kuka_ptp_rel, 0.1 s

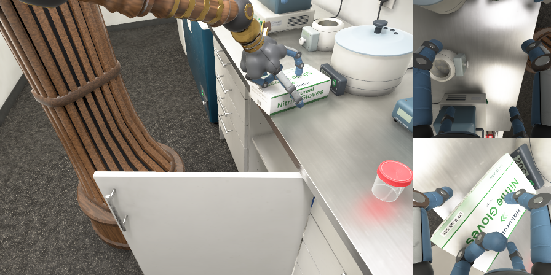R joints 17 90 -113 92 72 -40 121, 738 146 960, 29 42 -86, 82 -57 0, 168, tips 0 -87 179, 72 0 179, 0 100 179, 27 0 109. L joints -26 90 83 101 -91 -97 15, 651 469 1151, 0 0 -100, 0 -100 0, 195, tips 0 110 179, 110 0 179, 0 -110 179, -110 0 179. Torso joints 405. Camera 994 -586 1422, -46 60 -65, 83 55 -8

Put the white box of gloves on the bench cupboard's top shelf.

R: PTP_REL {A1 0.12, A2 0.19, A3 0.23, A4 0.23, A5 0.16, A6 -0.22, A7 -0.04}
R: GRIP(167.1)
L: PTP_REL {A1 -0.03, A2 0.01, A3 -0.02, A4 0.06, A5 -0.01, A6 -0.01, A7 -0.04}
